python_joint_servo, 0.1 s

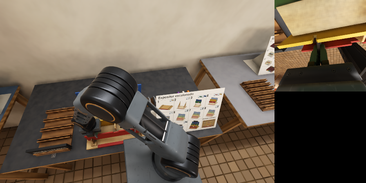R joints -59 37 115 0 28 60, 269 352 157, 0 0 -100, 0 -100 0, 6. Torso joints 590. Base. Camera 12 155 848, 57 -10 -81, -17 -99 0
arm.servo_j([-1.035, 0.643, 2.001, -0.008, 0.496, 1.045])
arm.gripper.move(0.006)
torso.move(0.590)
base.move(0.000, 0.000, 0.000)

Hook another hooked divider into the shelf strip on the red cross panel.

arm.servo_j([-1.036, 0.667, 1.996, -0.009, 0.476, 1.046])
arm.gripper.move(0.000)
